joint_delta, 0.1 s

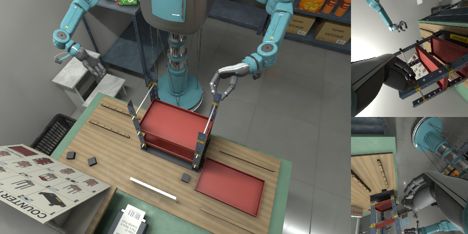R joints 64 26 -57 41 -64 77 -37, 604 -145 1024, 49 86 -15, -64 24 -73, 16, tips 15 31 124, 24 62 125, 7 62 125. L joints 77 72 -82 75 -18 37 21, 609 421 1162, 94 -2 -35, 2 100 -2, 7, tips 16 -36 124, 24 -58 126, 6 -56 125. Torso joints 416. Base. Camera 1089 460 1785, -46 -21 -86, -39 92 -1

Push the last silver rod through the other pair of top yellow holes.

R500500500500500500500501t500500500i500499500m500500500 L503495500494498501502493t502483494i498511496m499507496 B500500500
